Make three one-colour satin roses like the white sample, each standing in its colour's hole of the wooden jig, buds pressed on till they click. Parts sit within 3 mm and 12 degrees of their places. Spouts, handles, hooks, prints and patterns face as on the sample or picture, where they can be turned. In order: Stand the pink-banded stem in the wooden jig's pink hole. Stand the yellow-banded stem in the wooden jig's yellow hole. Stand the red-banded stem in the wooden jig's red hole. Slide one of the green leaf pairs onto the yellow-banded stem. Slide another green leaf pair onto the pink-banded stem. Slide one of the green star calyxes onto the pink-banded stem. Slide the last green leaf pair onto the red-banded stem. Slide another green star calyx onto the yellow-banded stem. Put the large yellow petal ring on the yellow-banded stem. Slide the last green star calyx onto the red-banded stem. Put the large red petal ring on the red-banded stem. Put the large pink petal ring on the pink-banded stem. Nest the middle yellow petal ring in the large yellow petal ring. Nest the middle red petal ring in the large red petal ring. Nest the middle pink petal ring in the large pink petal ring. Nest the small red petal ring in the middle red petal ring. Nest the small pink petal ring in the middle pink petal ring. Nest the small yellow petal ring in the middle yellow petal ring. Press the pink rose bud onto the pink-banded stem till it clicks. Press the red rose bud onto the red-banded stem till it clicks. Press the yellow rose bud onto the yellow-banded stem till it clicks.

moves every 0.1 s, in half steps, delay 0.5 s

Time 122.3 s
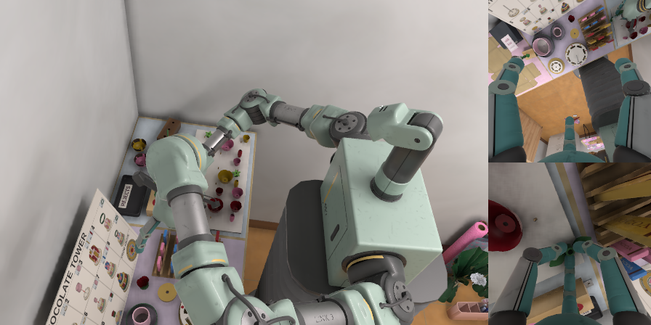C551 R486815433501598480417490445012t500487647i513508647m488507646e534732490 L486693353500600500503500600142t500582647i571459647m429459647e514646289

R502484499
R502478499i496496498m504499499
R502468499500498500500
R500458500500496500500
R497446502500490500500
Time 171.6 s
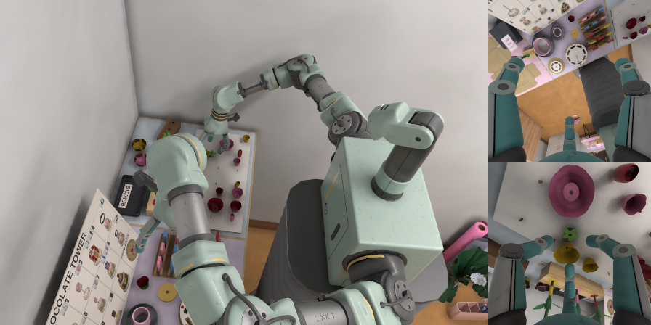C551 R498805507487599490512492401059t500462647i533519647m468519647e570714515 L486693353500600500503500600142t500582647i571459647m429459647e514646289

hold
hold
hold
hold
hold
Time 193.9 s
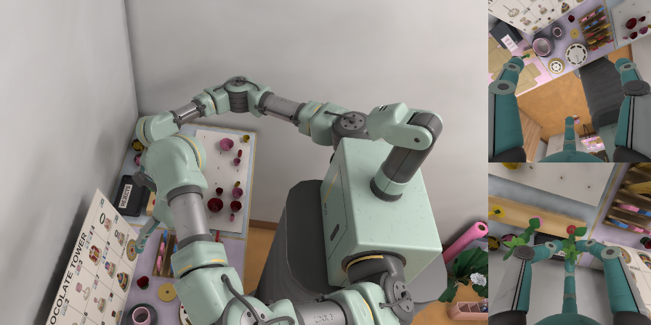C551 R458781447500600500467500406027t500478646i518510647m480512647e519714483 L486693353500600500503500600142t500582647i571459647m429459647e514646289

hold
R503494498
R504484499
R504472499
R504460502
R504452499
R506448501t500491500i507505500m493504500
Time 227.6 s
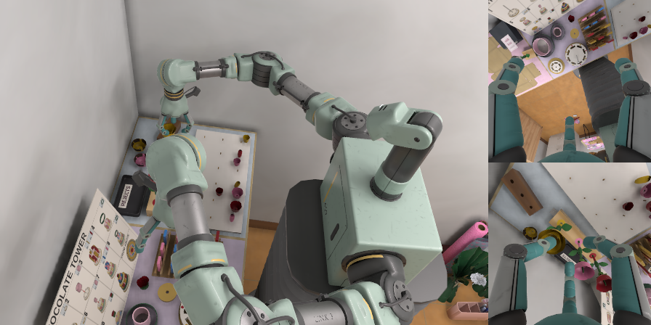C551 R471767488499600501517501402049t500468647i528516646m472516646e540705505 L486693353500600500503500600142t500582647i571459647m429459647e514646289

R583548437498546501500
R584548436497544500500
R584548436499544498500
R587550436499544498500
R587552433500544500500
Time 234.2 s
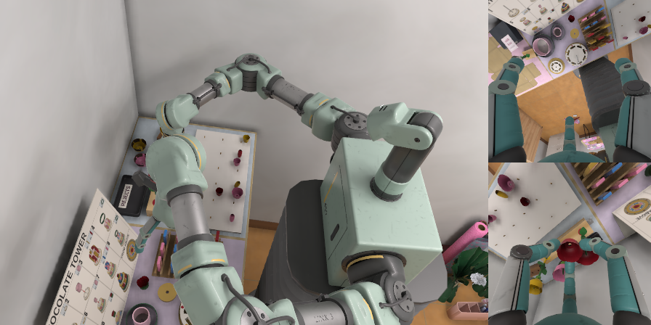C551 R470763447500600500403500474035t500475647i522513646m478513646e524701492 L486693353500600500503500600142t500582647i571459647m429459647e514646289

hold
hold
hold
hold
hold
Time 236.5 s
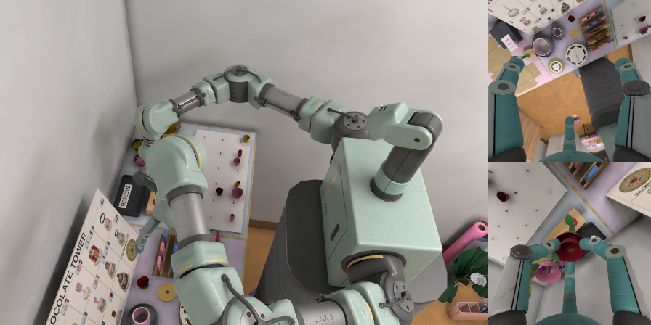C551 R458771447500600500401500485035t500475647i523513647m479513646e518705484 L486693353500600500503500600142t500582647i571459647m429459647e514646289

hold
Rt500502499i498499499m502499499
Rt500501500i500500501m501500500
Rt500498500i501501500m499501500
Rt500497500i503501500m497501500
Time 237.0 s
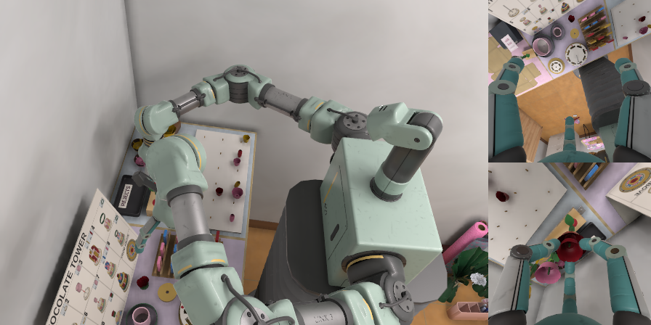C551 R458771447500600500401500485035t500475647i522513647m479513646e518705484 L486693353500600500503500600142t500582647i571459647m429459647e514646289

Rt500496500i504502500m496502500
Rt500494500i505503500m494503500
Rt500496500
Rm497501500
hold
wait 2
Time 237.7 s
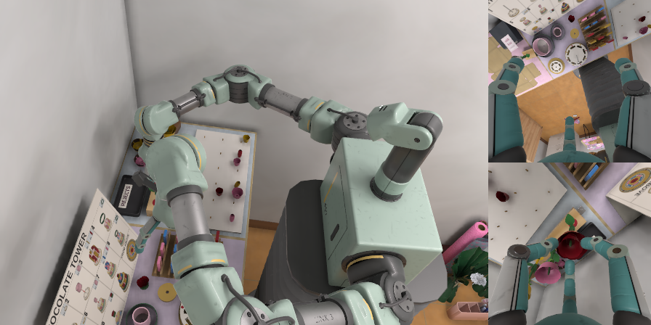C551 R458771447500600500401500485044t500470647i526515647m475515646e518705484 L486693353500600500503500600142t500582647i571459647m429459647e514646289

R504494499
R504488499
R504482499
R509472498500502500500
R519464499500504500500
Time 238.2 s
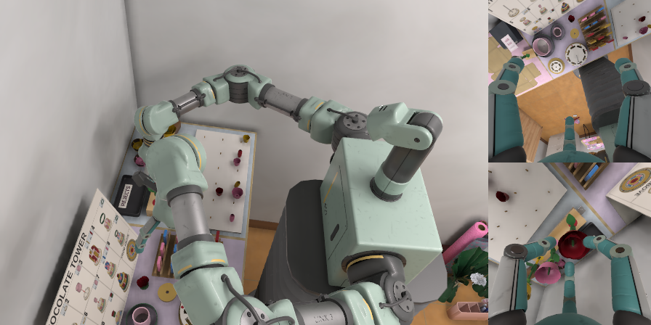C551 R458771447500600500401500485049t500468647i529516647m472516646e518705484 L486693353500600500503500600142t500582647i571459647m429459647e514646289

R540466500501508502500
R564484500500510500500
R587510500500516500500
R602534500500520500500
R609552500500524500500
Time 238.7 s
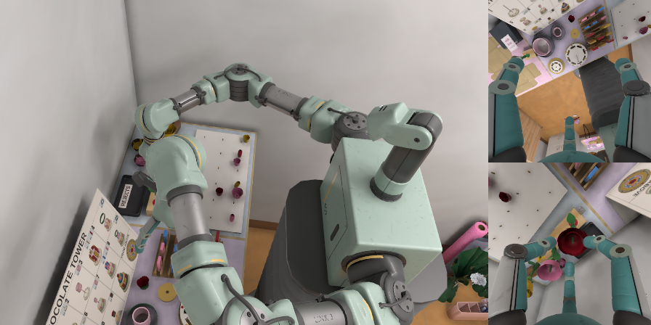C551 R459768447500600500401500486049t500468647i529516647m472516646e518704485 L486693353500600500503500600142t500582647i571459647m429459647e514646289

R612562500500528500500
R612566500499530498500
R613566499499530498500
R613566499499530498500
R613566499500530500500
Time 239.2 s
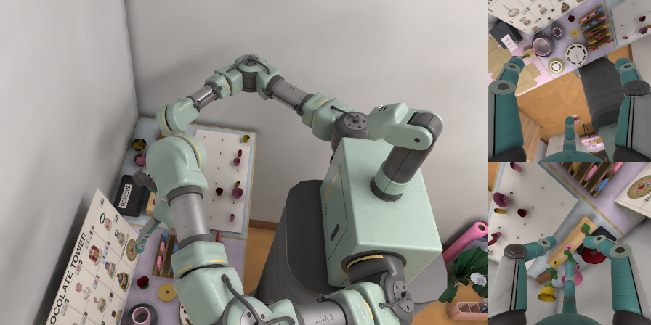C551 R474769447499600500400499496049t500468647i529516647m472516646e525702494 L486693353500600500503500600142t500582647i571459647m429459647e514646289

R610566498500528500500
R608566498500524500500
R599562499500520500500
R588556498500516500500
R568546497500512500500
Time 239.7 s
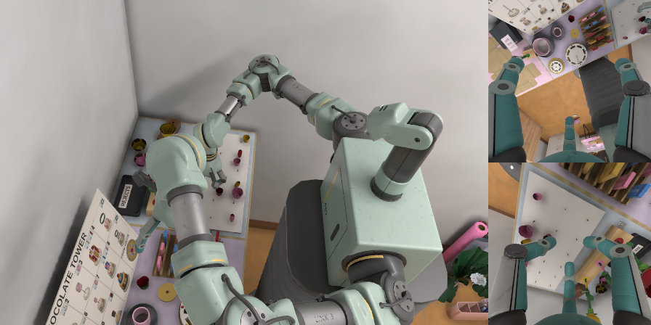C551 R499784447500600500402500519049t500468647i529516647m472516646e538708503 L486693353500600500503500600142t500582647i571459647m429459647e514646289

R546536498
R524526499
R512516499
hold
hold
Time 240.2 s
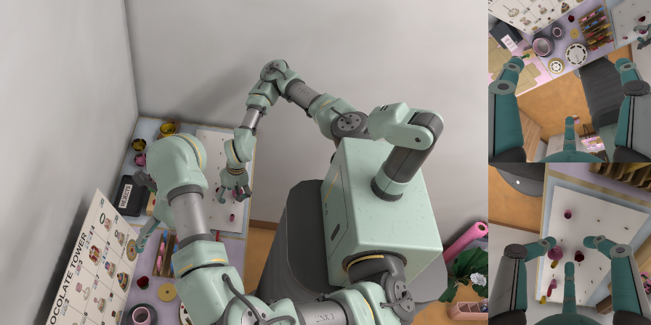C551 R522799447500600500407500536049t500468647i529516647m472516646e550717508 L486693353500600500503500600142t500582647i571459647m429459647e513646289

hold
hold
R502494499500498500500
R502488499500492500500
R503482500500486500500
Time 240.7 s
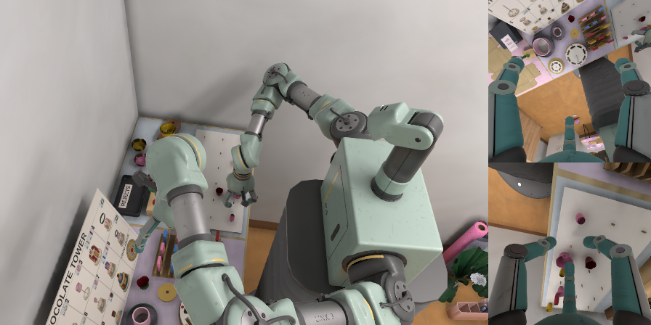C551 R525803448500600500407500537049t500468647i529516647m472516646e551719508 L486693353500600500503500600142t500582647i571459647m429459647e513646290

R504478505500476500500
R503478510500468500500
R503482518500462500500
R504486522500458500500
R505492524500456500500
R504496522500456500500
R504498522500456500500
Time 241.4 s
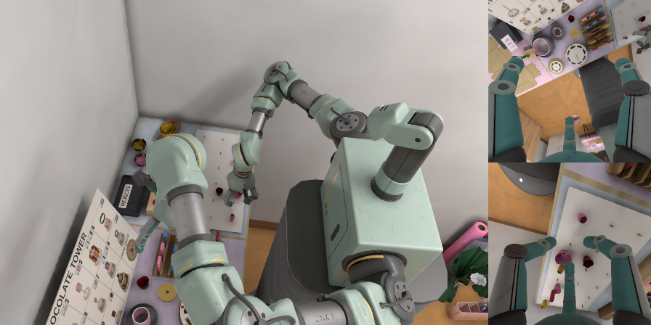C551 R525800449500600500403500525049t500468647i529516647m472516646e552717509 L486693353500600500503500600142t500582647i571459647m429459647e513646290

R504500522500456500500
R505502524503456500500
R505504524501456502500
R505508526500458500500
R506510528500462500500
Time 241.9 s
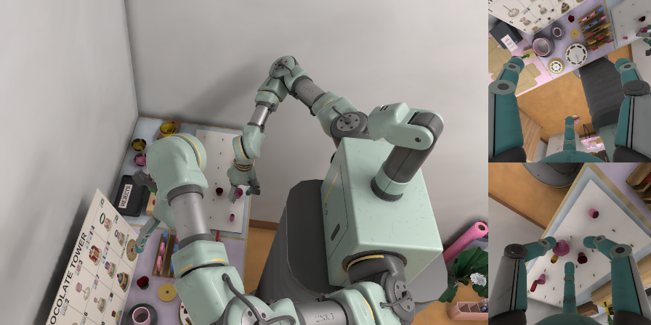C551 R525799453500600499400500495049t500468647i529516647m472516646e556714511 L486693353500600500503500600142t500582647i571459647m429459647e513646290

R504512522500474500500
R503514515
R502510506
R503506500
hold
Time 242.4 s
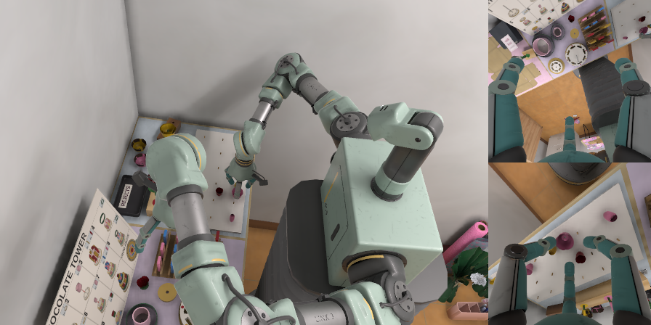C551 R526800459500600500407500463049t500468647i529516647m472516646e560713513 L486693353500600500503500600142t500582647i571459647m429459647e513646289

hold
hold
R500504497
R500510497
R499526498
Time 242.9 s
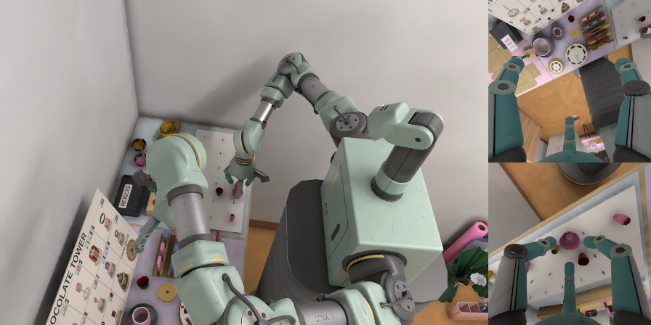C551 R526803462500600500411500455049t500468647i529516647m472516646e562713514 L486693353500600500503500600142t500582647i571459647m429459647e513646289

R500536500
R502540499
R502534499t500503499i497498499m503499500
R500522497t500505499i494497498m504498499
R500512497t500502500i497499500m502499501
Rt500503499i496498499m503498499
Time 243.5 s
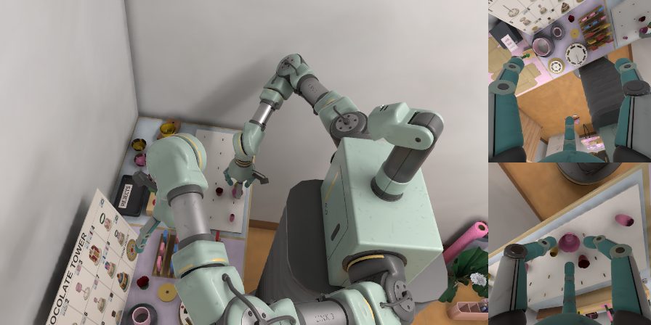C551 R526807462500600500411500455049t500468647i529516647m472516646e561715513 L486693353500600500503500600142t500582647i571459647m429459647e513646289

Rt500499501i501500501m500500501
hold
Rt500504501i497498501m503498501
Ri496498500m504497500
Rt500506500i495497500m505497500
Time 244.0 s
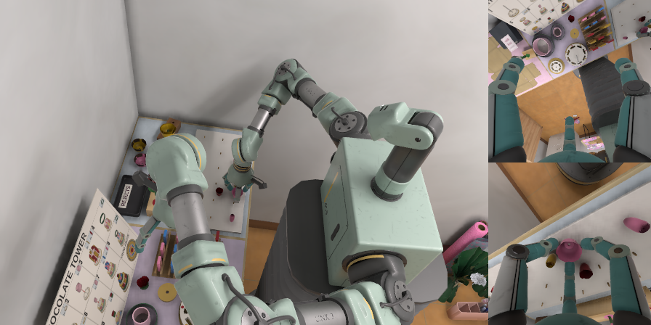C551 R525813462500600500410500455042t500471646i525514646m475515646e560718512 L486693353500600500503500600142t500582647i571459647m429459647e513646289

Rt500502500i495497500m501499500
Rt500504498i496498498m505497498
Rt500505498i495497498
Rm506497498
Rm505497498
hold
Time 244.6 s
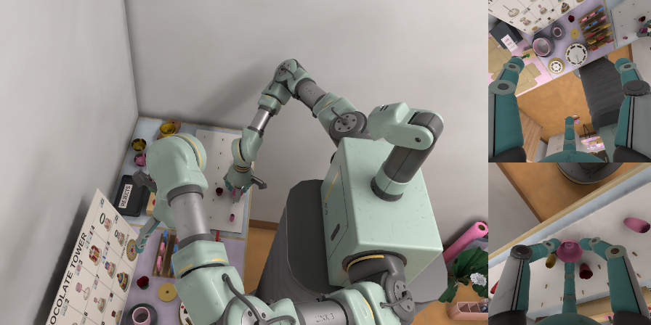C551 R525813462500600500410500455036t500474648i522513647m477513647e560718512 L486693353500600500503500600142t500582647i571459647m429459647e513646289

hold
R503494498
R503492498
R503484498
R502478499
R500466497
R496458495500498500500
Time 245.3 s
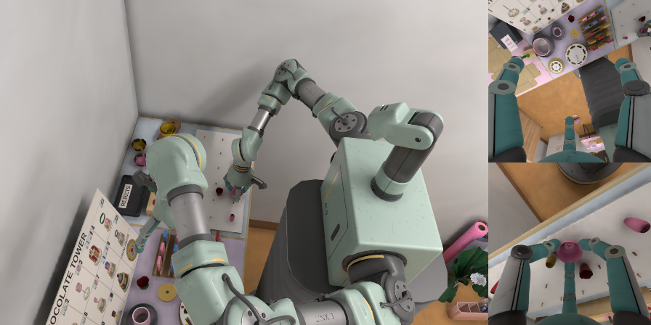C551 R525813462500600500410500455034t500475647i522512647m478513647e560718512 L486693353500600500503500600142t500582647i571459647m429459647e513646289

R483450490500494500500
R467444482502490499500
R444440471502486499500
R424436461500482500500
R410436455500476500500
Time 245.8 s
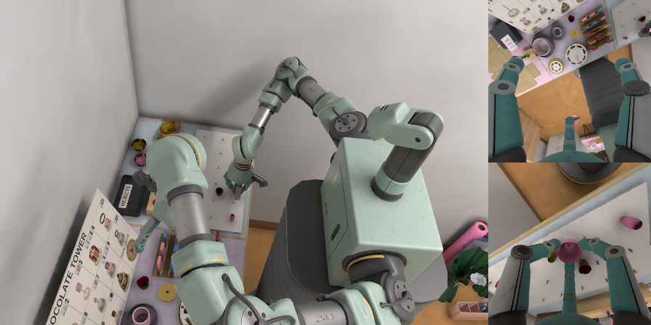C551 R525809462500600500411500455034t500475647i522512647m478513647e561716512 L486693353500600500503500600142t500582647i571459647m429459647e513646289

R403436452500474500500
R399434457500470500500
R398432466501468502500
R397428481501466502500
R398426496501466502500
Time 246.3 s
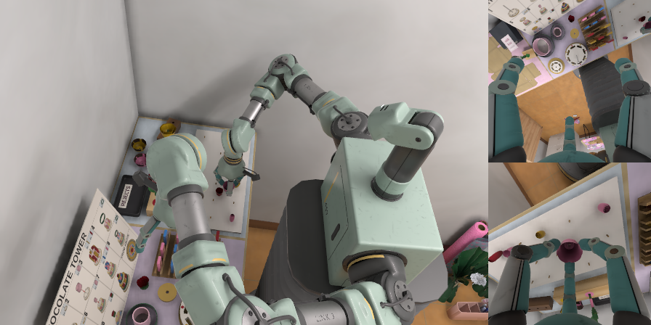C551 R512795456500600500416500445034t500475647i522512647m478513647e551712510 L486693353500600500503500600142t500582647i571459647m429459647e513646289

R399424515500468500500
R404426528500468500500
R408426543500470500500
R415428553501470502500
R419430555501474502500
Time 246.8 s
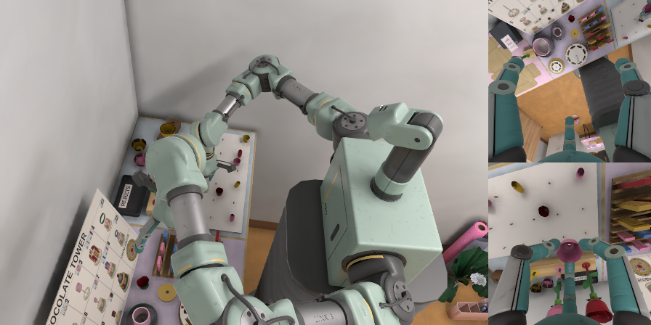C551 R492782450500600500430500429034t500475647i522512647m478513647e538709503 L486693353500600500503500600142t500582647i571459647m429459647e514646289

R425434553501478502500
R433444547500484500500
R447456539500488500500
R463474527
R477488517
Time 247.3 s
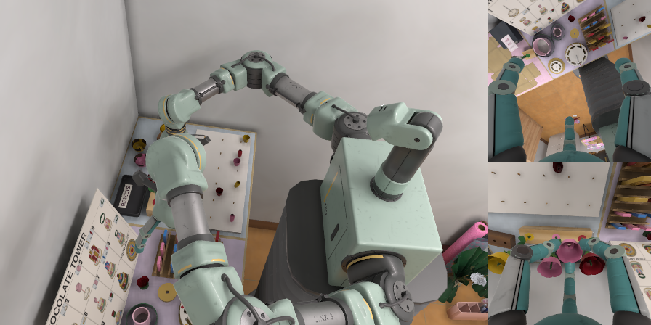C551 R471767458500600500449500414034t500475647i522512647m478513647e530702498 L486693353500600500503500600142t500582647i571459647m429459647e514646289

hold
R498500501501500502500
hold
hold
hold
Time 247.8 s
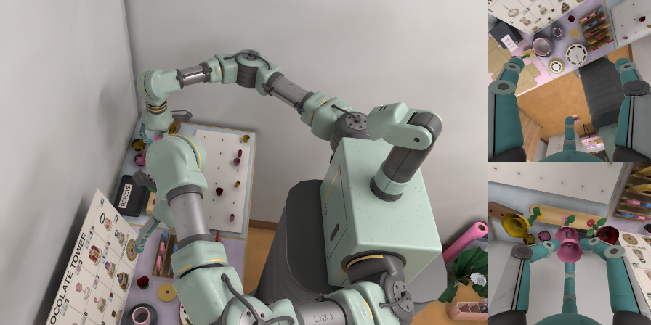C551 R457757467500600500458500409034t500475647i522512647m478513647e524697493 L486693353500600500503500600142t500582647i571459647m429459647e514646289

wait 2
R503500498
R503506498
R502522496
R500534497
R500540497
R502538499
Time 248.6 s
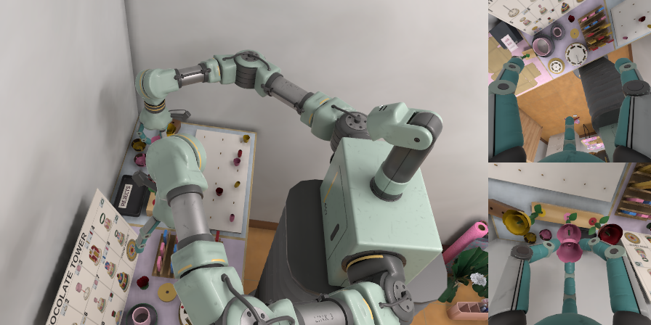C551 R456758468500600500458500409034t500475647i522512647m478513647e524698492 L486693353500600500503500600142t500582647i571459647m429459647e514646289

R503530498
R503524498
R504518499
R504516499
R504512499
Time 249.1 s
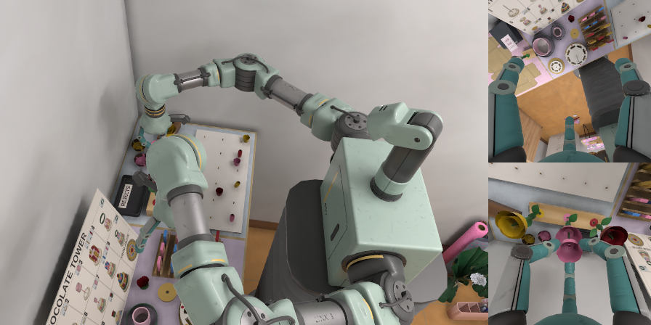C551 R456764468500600500458500409034t500475647i522512647m478513647e523702491 L486693353500600500503500600142t500582647i571459647m429459647e514646289

R504508499
R503502498
hold
R503498498
hold
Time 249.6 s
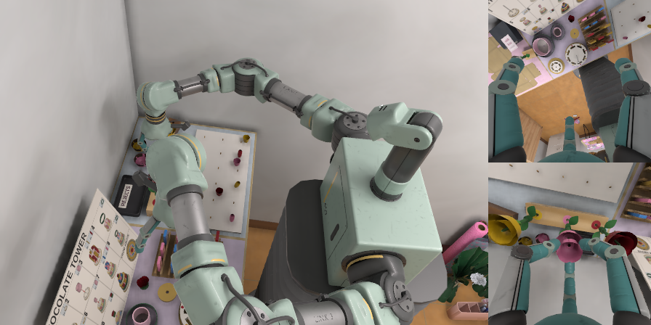C551 R456770468500600500458500409034t500475647i522512647m478513647e524705491 L486693353500600500503500600142t500582647i571459647m429459647e514646289

hold
Rt500502499i498499499m502498499
Rt500499500i499500500m500500501
Rt500498500i501501500m499501500
Rt500497500i503501500m498502500
Rt500496500i504502500m497502499
Rt500494500i506503500m494503500
Rm496502500
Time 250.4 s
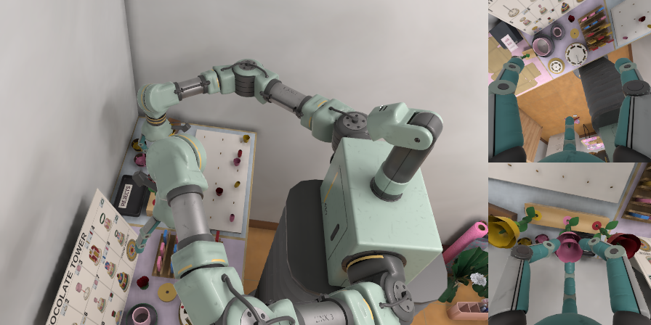C551 R456771468500600500458500409034t500475647i522512647m478513647e524705491 L486693353500600500503500600142t500582647i571459647m429459647e514646289

hold
hold
hold
hold
R502494499
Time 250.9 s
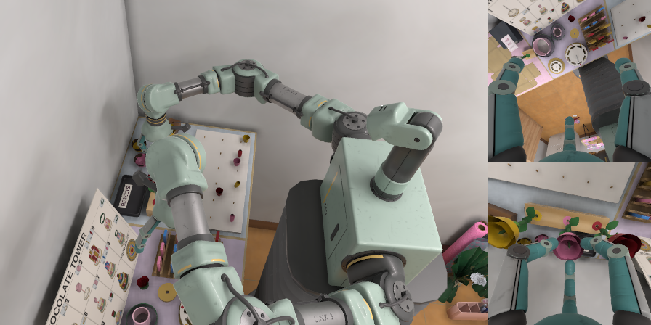C551 R456771468500600500458500409043t500470647i525514647m474515647e524705491 L486693353500600500503500600142t500582647i571459647m429459647e514646289

R503488498t500506500i495497500m505497500
R502480496
R509470496t500506500i495497500m505497500
R521462495t500502499i497499499m503498499
R544464492t500505498i494497498m505497498
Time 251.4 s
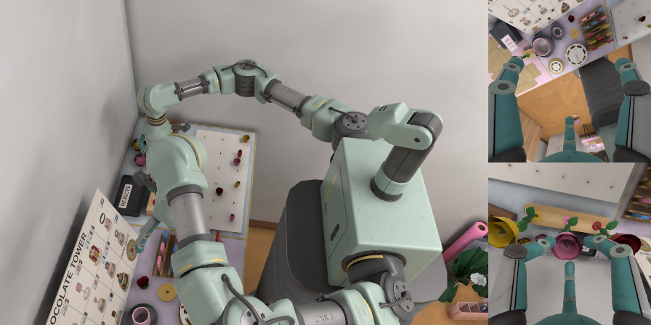C551 R456771468500600500458500409049t500467647i528516647m472516647e524705491 L486693353500600500503500600142t500582647i571459647m429459647e514646289

R572480490t500502499i497499499m503498499
R596504489t500504500i496498499m504498499
R612528487t500502500
R619546487i498498499m502499499
R621554486t500498501i502501501m498501501
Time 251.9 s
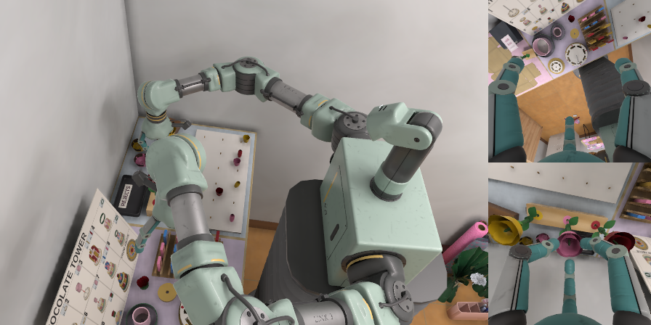C551 R457767468500600500458500409037t500473647i523513647m477513647e524703492 L486693353500600500503500600142t500582647i571459647m429459647e514646289

R619558487
R618560485
R612570487
R601582488
R580590491e530532508
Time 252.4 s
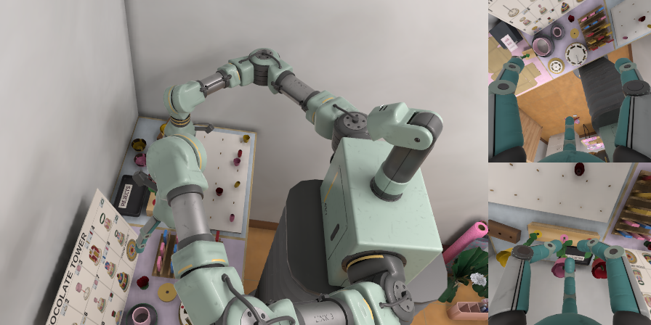C551 R477769466499600500458500409028t500478646i519511645m481511645e537703503 L486693353500600500503500600142t500582647i571459647m429459647e514646289

R557594493
R535584494
R519568496
R508544497
R503524498
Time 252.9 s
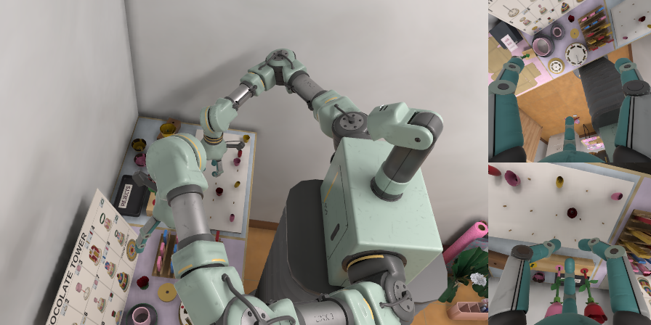C551 R502784463500600500458500409032t500476647i521512646m479512646e552708511 L486693353500600500503500600142t500582647i571459647m429459647e514646289

R502510499
hold
hold
hold
hold
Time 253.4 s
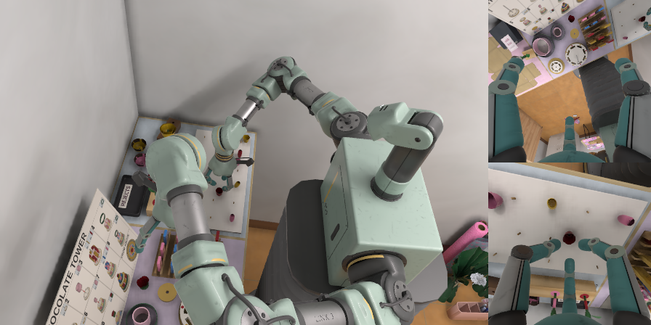C551 R510802463500600500458500409032t500476647i521512646m479512646e554715510 L486693353500600500503500600142t500582647i571459647m429459647e513646289

hold
hold
R502496496
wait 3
R502502499
R500510500
R500526500
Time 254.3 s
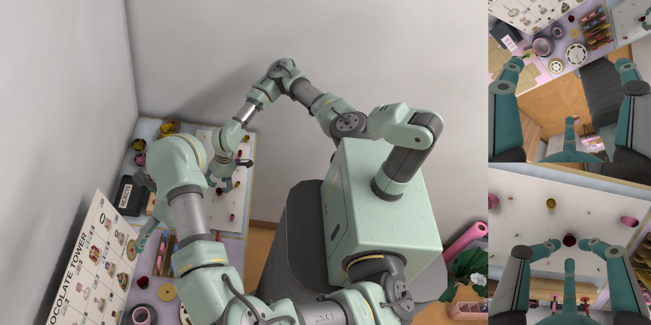C551 R510803463500600500458500409032t500476647i521512646m479512646e554716510 L486693353500600500503500600142t500582647i571459647m429459647e514646289

R500538497
R502542499
R502534499t500502500i498499500m502499500
R502522499t500504499i496498499m504498499
R502512496t500502500i498499500m502499500
Rt500504499i496498499m504498499
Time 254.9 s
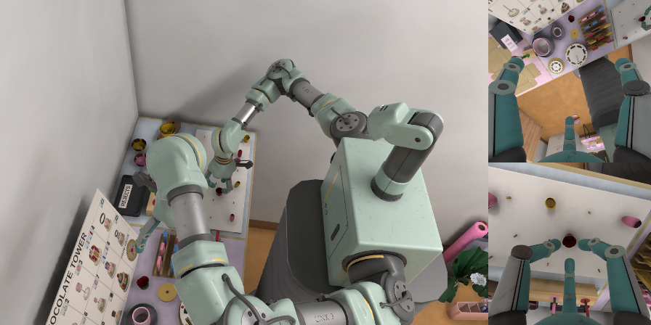C551 R509805463500600500458500409032t500476647i521512646m479512646e553717509 L486693353500600500503500600142t500582647i571459647m429459647e514646289

R502500499t500499500i500500501m499500500
Rt500499500
Rt500504501i497498501m503498501
Rt500504500i496497500m503498501
Rt500505500i495497500
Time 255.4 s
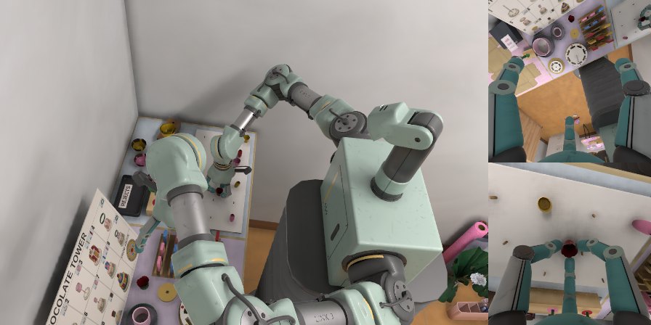C551 R509813463500600500458500409027t500478646i519511646m482511646e553721508 L486693353500600500503500600142t500582647i571459647m429459647e514646289

Rt500502499i497498499m502499499
Rt500504498i495497497m505497497
hold
hold
Rm504498498
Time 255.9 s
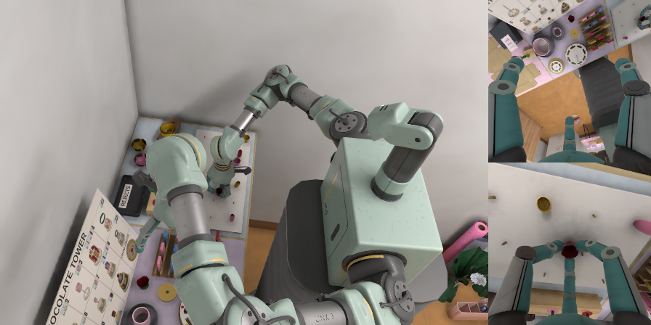C551 R509813463500600500458500409023t500480647i517510647m483510647e552721508 L486693353500600500503500600142t500582647i571459647m429459647e514646289

hold
hold
R503494498
R503490498
R502482499
